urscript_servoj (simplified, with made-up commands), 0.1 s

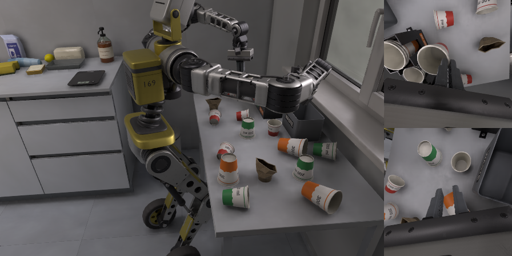R joints 92 65 -95 96 -63 81 -70, 422 -262 911, -13 44 -89, 98 16 -7, 20. L joints 112 29 -107 105 -75 75 -70, 421 74 949, 6 -6 -100, -61 79 -8, 4. Torso joints 353. Base. Camera -296 -1024 1431, 33 79 -51, 92 -40 -4
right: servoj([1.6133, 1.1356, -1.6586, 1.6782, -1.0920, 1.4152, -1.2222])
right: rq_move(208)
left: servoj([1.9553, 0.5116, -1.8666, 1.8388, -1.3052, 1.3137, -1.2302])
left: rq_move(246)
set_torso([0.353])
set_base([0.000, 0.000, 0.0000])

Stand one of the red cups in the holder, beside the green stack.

right: servoj([1.5943, 1.0819, -1.6971, 1.4406, -1.1336, 1.6049, -1.5156])
left: servoj([1.9412, 0.5084, -1.9020, 1.6090, -1.3052, 1.3348, -1.1761])
left: rq_move(254)
set_base([0.000, 0.000, -0.0001])
